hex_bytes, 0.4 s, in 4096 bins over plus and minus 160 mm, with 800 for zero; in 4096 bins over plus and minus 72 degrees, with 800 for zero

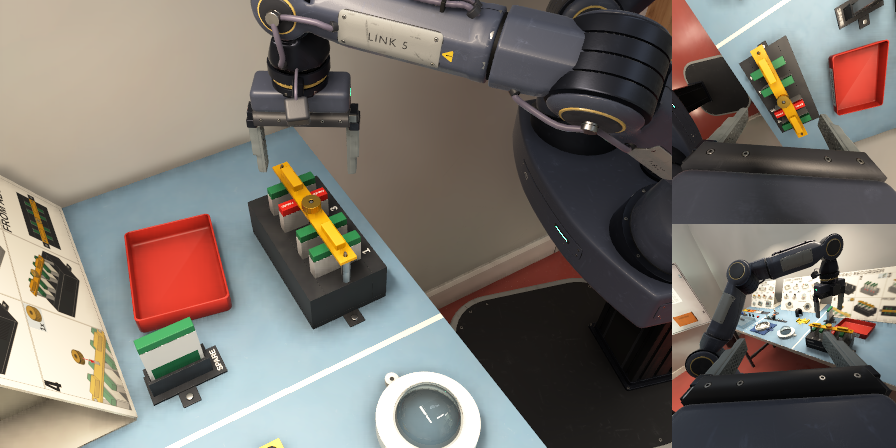R 243 418 875, -36 15 -92, -92 13 38, 110. L -54 552 620, 0 100 0, -100 0 7, 102. Camera 1603, -2 73 68, 100 3 0

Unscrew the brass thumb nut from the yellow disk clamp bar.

8008008008008008000007FD7F5943803801800A2F
